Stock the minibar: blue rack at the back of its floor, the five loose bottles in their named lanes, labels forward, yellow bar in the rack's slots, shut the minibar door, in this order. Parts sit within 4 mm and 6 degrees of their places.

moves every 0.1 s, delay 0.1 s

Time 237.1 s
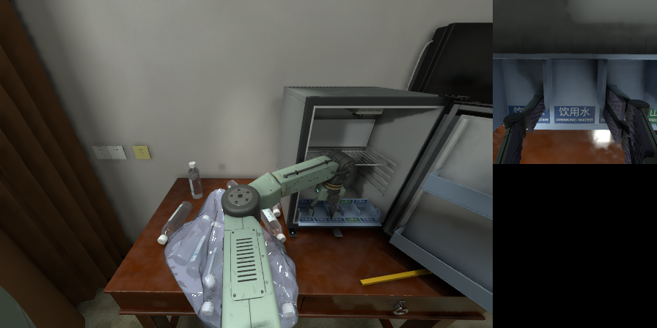C529 R579631385500599510600500500073e500580336

R500498502511500500500
R499497504518499500500
R500497507524500500500e483490496
R500497507526500500500e483488495
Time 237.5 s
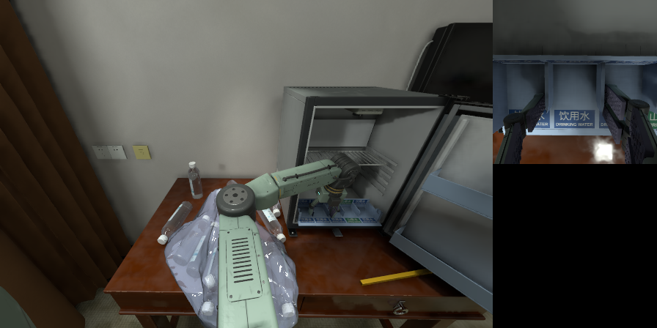C529 R579630386500596527600500500073e496578335

R500497506527500500500
R500498506527500500500
R500498506526500500500
R501499504521500500500
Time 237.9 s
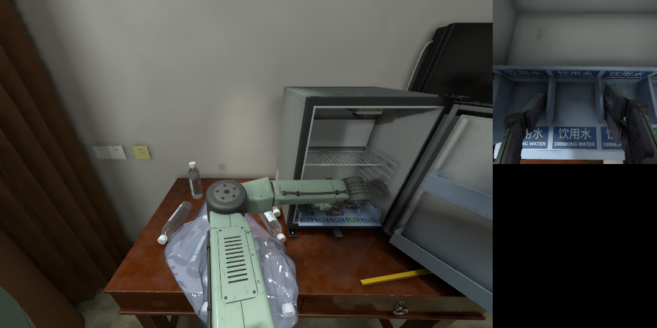C529 R579629389500578562600500500073e490574333

R500499503514500500486
R500500502507501500500
hold
R500500500
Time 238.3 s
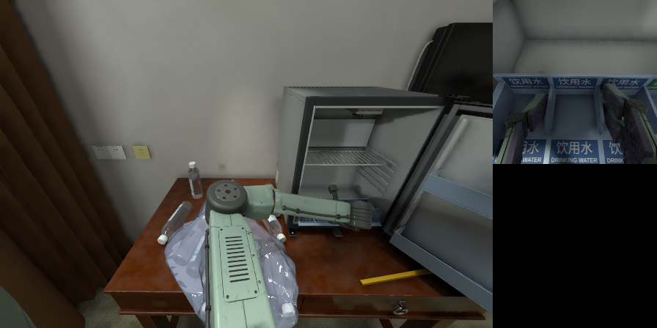C529 R579628390501561579600500499066e490575333

hold
hold
R500500500500500500492
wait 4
R500499503
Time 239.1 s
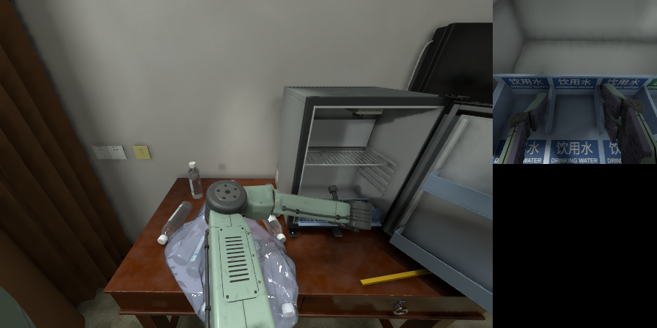C529 R579628390501561579600500499066e490575333

R500498509
R499497520500499500500
R499497531
R500498538
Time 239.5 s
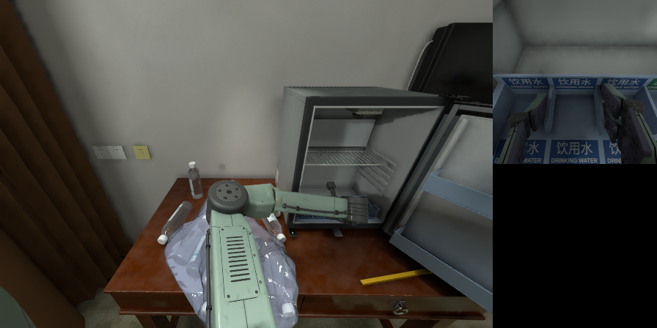C529 R579628399499562579600501500066e491575334

R500497541
R500498540e509501502
R500498537
R499499532
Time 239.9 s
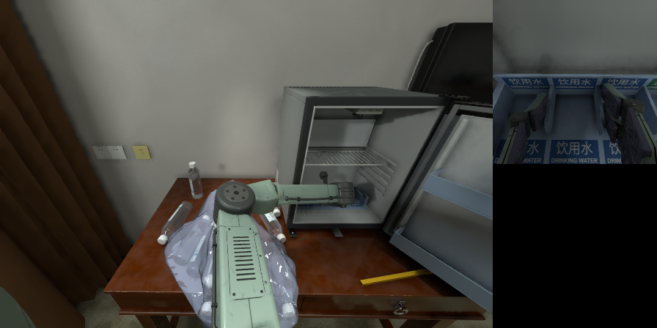C529 R579628414499562579600501501066e495576335

R500500524
R500501517
R500502512
R500502507
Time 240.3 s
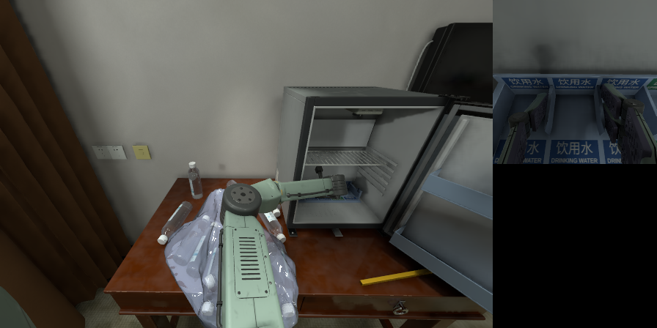C529 R579628425500561579600500500066e499579336

R500502503
hold
R499502501499500500512
hold
